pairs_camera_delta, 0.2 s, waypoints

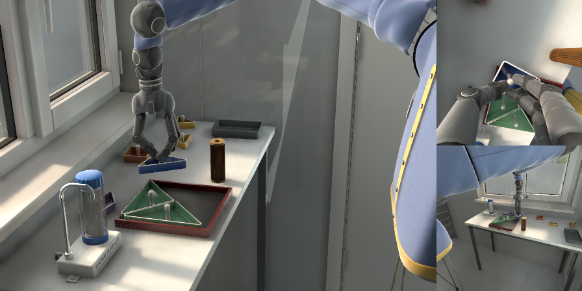R -159 18 1658, 7 93 35, 100 -6 -6, 0, tips 0 -12 176, 15 15 179, -15 4 175. Base. Camera 746, -2 -93 -37

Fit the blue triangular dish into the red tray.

position x=+14 y=+2 z=-6 rotation rx=+0.4 ry=+8.5 rz=+2.9 thumb thumb_x=+0 thumb_y=+7 thumb_z=-4 index index_x=+0 index_y=-11 index_z=-4 middle middle_x=+0 middle_y=+0 middle_z=+0 | base forward=+0 left=+0 turn_left=+0.0
